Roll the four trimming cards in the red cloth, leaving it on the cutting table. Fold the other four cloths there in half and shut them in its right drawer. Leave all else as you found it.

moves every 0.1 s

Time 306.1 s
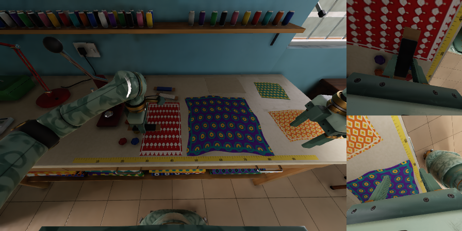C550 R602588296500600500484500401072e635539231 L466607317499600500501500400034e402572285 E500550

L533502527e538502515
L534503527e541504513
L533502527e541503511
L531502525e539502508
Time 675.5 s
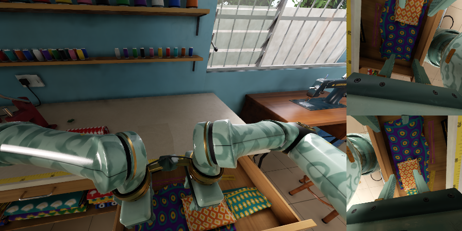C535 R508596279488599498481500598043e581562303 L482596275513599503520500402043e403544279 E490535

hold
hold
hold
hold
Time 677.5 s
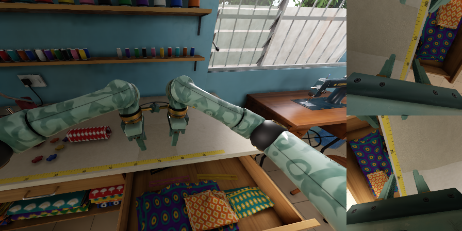C535 R495593329489599497481501598043e563563306 L467593324512599502519500402043e404547279 E490535

R493504531 L494504531
R493504529 L495504529
R492504529 L496504529
R492504529 L496504530
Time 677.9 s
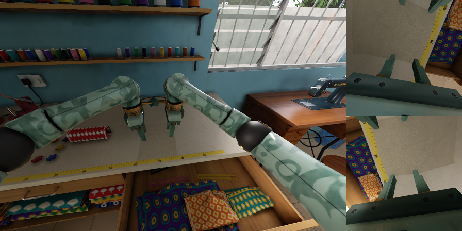C535 R491595344488599497481501598043e553563306 L464595339512599502518499402043e411549282 E490535

R493504527 L496505528
R496503516 L498503516
L500500505
R500499500
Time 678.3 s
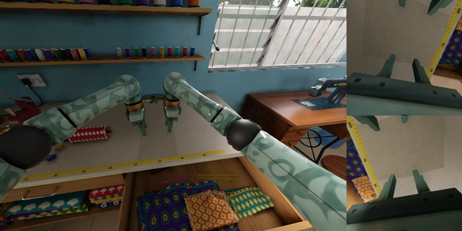C535 R489597352488599497481501598043e547562306 L462597347512599502519500402043e418550284 E490535

hold
hold
hold
R499509501 L500509501
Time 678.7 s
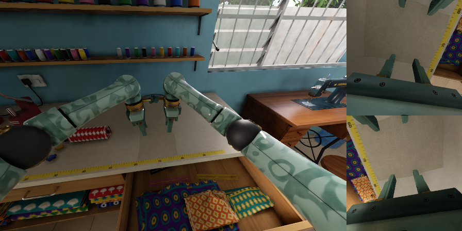C535 R489597352488599498481500598043e547562306 L462597347512599503519500402043e418550284 E490535

R499519503 L499519504
R499523504 L499524505
R499522503 L499522504
R499519502 L499519503500501501500
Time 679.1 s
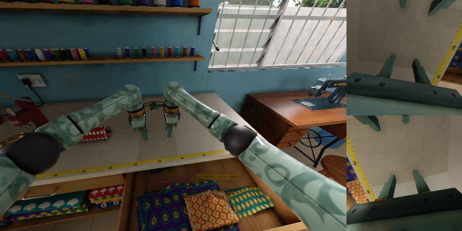C535 R489607354488599497481500598043e545566305 L462607349512599502518500402043e420555284 E490535

R500516501500501500500 L499516502
R500512501 L500513501
R500510500 L500510500
R500506499 L500505499
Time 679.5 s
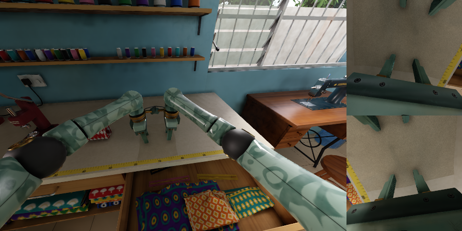C535 R489613354488599497482501598043e544569304 L462613350512599502518500402043e422558284 E490535

L500501499
hold
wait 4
L500498499
hold
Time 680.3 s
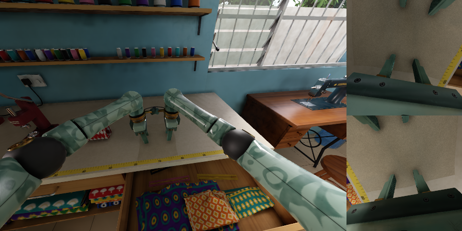C535 R489613354488599498482500598043e544569304 L461613350512599502518500402043e421558284 E490535

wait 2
L500500500
R500501500 L500501500
R500502499 L500502499
R499502499 L500503499
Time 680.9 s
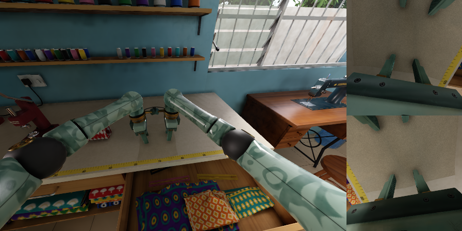C535 R488613354488599498482500598043e544570304 L461613350512599502518500402043e422558284 E490535

R500502499 L500503500
R500503499 L501502500
R500503500 L501503500
hold
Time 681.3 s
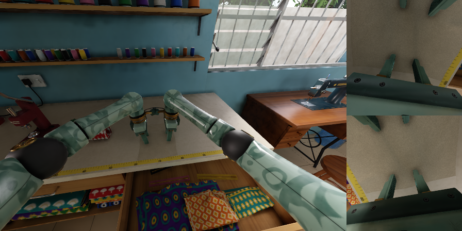C535 R488614354488599498482500598043e544570304 L461614350511599502518500402043e422559285 E490535

R500503500500500500495 L500503500500500500495
hold
L500503500
hold
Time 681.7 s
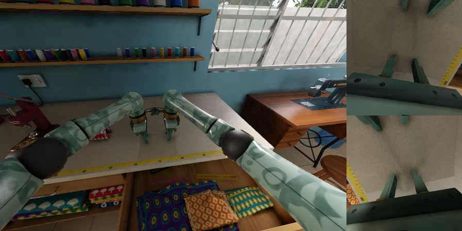C535 R488614354488599498482500598038e544570304 L462614350511599502518500402038e422559285 E490535

hold
L500502500
hold
L500503500
R500502500
hold
R500503500
hold
L500502500
hold
L500503500
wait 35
R500503500500500501494 L500504500500500500494
hold
R500503500500500500497 L500503500500500500495
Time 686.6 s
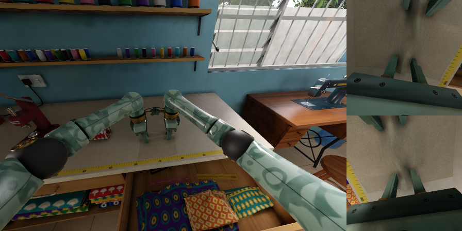C535 R488614354487599498482500598032e544570304 L462614350511599502518500402032e422559285 E490535

L500503500500500500497
hold
hold
R500503500500500500496 L500503500500500500496
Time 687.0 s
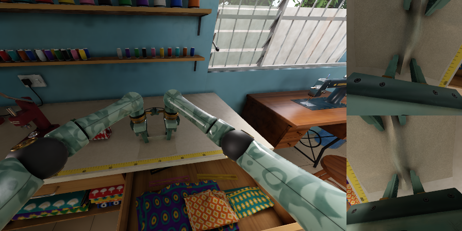C535 R488614354488599498482500598029e544570304 L462614350511599502518500402030e422559285 E490535

hold
L500503500500500499497
hold
hold
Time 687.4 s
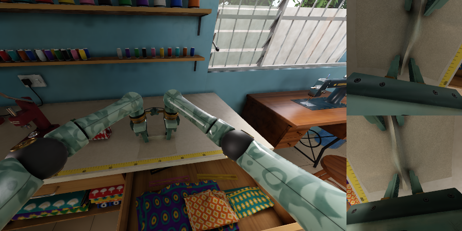C535 R488614354488599498482500598026e544570304 L462614350512599502518500402023e422559285 E490535

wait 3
L500504500500500500503
hold
L500503499
R500504500 L500503499500500500497
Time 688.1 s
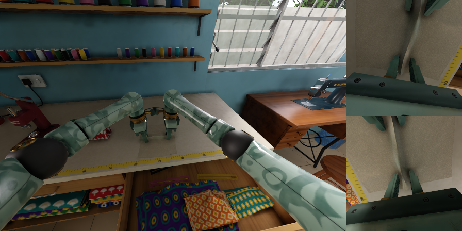C535 R488614354488599498482500598026e544570304 L462614350512599502518500402026e422559284 E490535

hold
R501503500
L500504500
hold
L500503500
hold
L500503500500500500503
hold
R500504500
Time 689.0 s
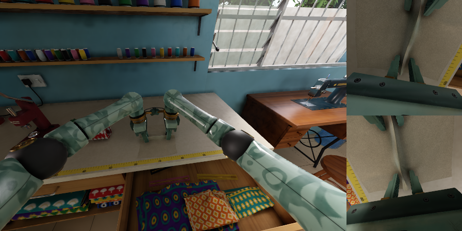C535 R488614354488599498482500598025e544570304 L462614350512599502518500402023e422559284 E490535

L500504500
R501503500
L500503500
hold
L500503500500500500497
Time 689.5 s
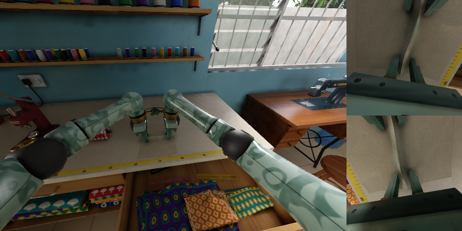C535 R488614354488599498482500598025e544570304 L462614350512599502518500402026e422559284 E490535

hold
R500504500
hold
R501503500 L500504500
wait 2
L500503500500500500503
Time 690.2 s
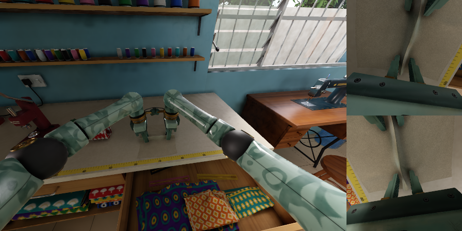C535 R488614354488599498482500598025e544570304 L462614350512599502518500402023e422559285 E490535

R500504500
hold
R501503500 L500503499500500500497
hold
L500504500
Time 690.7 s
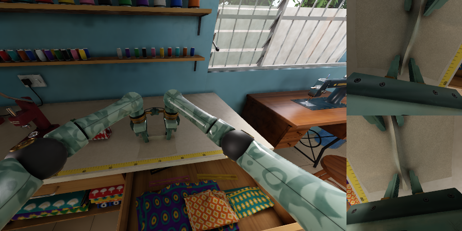C535 R488614354488599498482500598025e544570304 L462614350512599502518500402023e422559284 E490535

hold
L500503500
R500504500
hold
L500503500500500500503
R501503500
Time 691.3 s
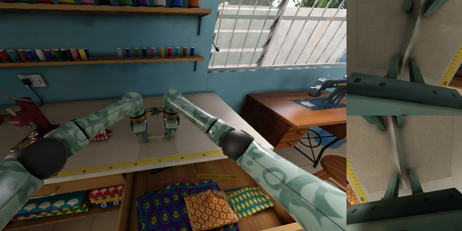C535 R488614354488599498482500598025e544570304 L462614350512599502518500402026e422559284 E490535

L500504500
L500504500500500500497
L500503500
hold
R500504500
hold
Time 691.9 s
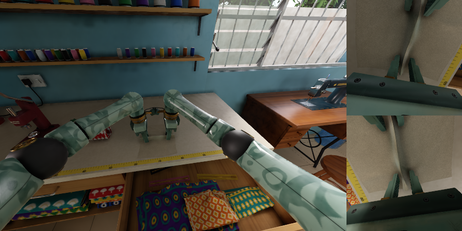C535 R488614354488599498482500598025e544570304 L462614350512599502518500402023e422559285 E490535

R501503500500501500494 L500503500500500500496
hold
L500504500500500500497
R500503500500500500497
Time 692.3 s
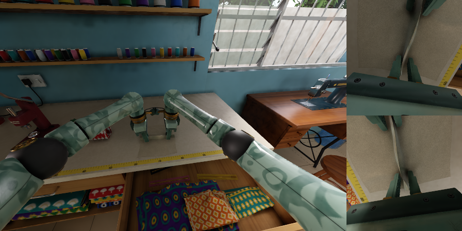C535 R488614354488599498482500598020e544570304 L462614350512599502518500402017e422559285 E490535

L500503500
R500504500
R500504500500500500496 L500503500500500500496
R500503500
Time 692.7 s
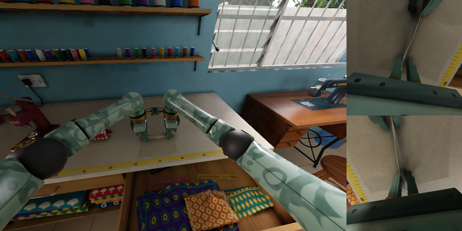C535 R488614354488599498482500598013e544570304 L462614350512599502518500402013e422559285 E490535

R500503500500500500497
hold
R500503500500500500497 L500504500500500500496
hold
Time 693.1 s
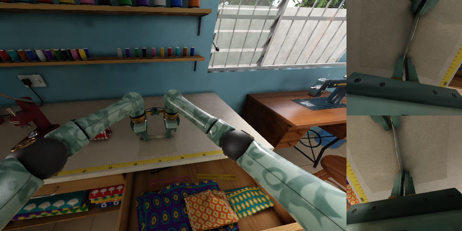C535 R488614354488599498482500598005e544570304 L462614350512599502518500402008e422559285 E490535

L500503499500500500497
hold
R500503500500500500495
L500504500
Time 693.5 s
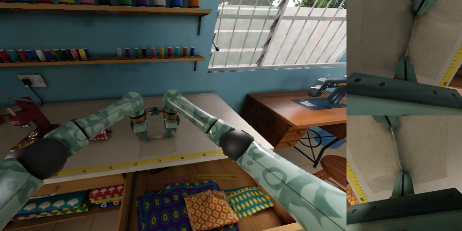C535 R488614354488599498482500598002e544570304 L462614350512599502518500402002e422559284 E490535

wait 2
L500503500
hold
R500504500
hold
R500503500
hold
L500504499
hold
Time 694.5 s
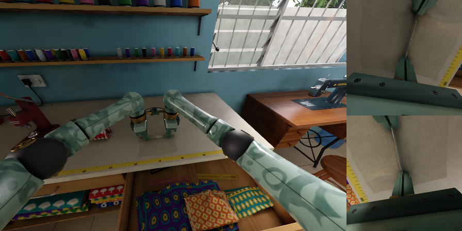C535 R488614354488599498482500598002e544570304 L462614350512599502518500402002e422559284 E490535

L500503500
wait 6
L500504500
hold
hold
L500503499
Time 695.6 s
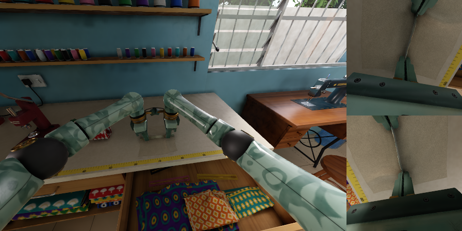C535 R488614354488599498482500598002e544570304 L462614350512599502518500402002e422559285 E490535

hold
hold
hold
L500504500
hold
hold
L499503500
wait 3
L500504500
hold
hold
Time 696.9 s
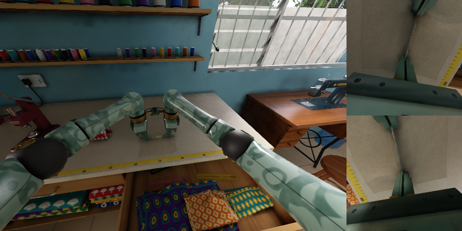C535 R488614354488599498482500598002e544570304 L462614350512599502518500402002e422559285 E490535

L500503500
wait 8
L500504500
hold
hold
L499503500
R500504500
hold
R500503500
L500504500
hold
hold
hold
R500501500 L500501499
R500498500 L500499499
R500496500 L500496499
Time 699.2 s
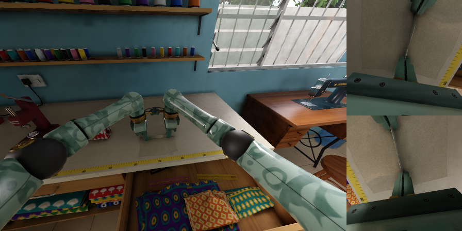C535 R488613354488599498482500598002e544570303 L462613349512599502518500402002e422559284 E490535

R500493500 L500493499500500499500
R500490500 L500490499
R500488500 L500488499
R500487499 L501486499
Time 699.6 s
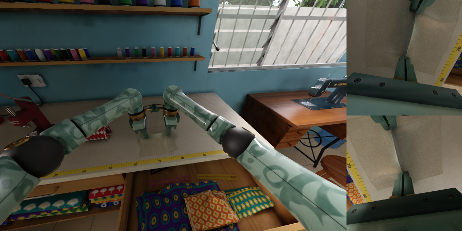C535 R488610354488599498482500598002e544568304 L462610349512599502518500402002e421557284 E490535

R500485499 L501485499
R500484499 L500485499
R500484499 L500484500
R500484499 L500483499
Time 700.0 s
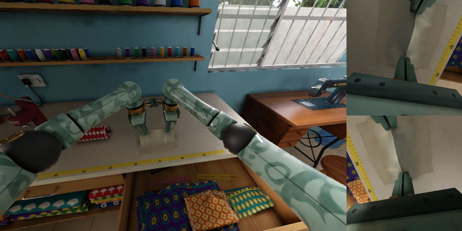C535 R488602354488599498482500598002e544565305 L462602349513599502518500402002e421554285 E490535

R500483498 L500482498
R500482497 L499481498
R500480498 L500481497
R500480498 L500481497
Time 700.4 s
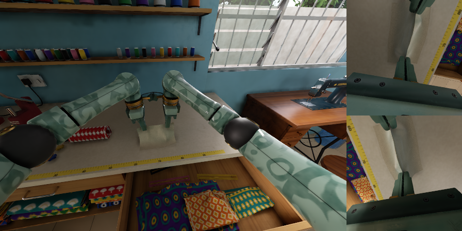C535 R488594354488599498482500598002e544560306 L462594349513599502518500402002e420549285 E490535

R500481497 L500481497
R500482494 L500483495
R500484491 L500484491
R501488485 L501488484
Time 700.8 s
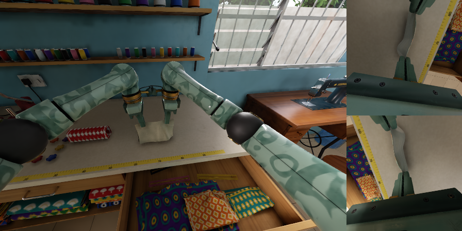C535 R488587351488599498482500598002e546556307 L462587346512599502518500402002e418545284 E490535

R502492479 L501492479
R502494475 L502495475
R502496472 L502495472
R502496472 L502496471
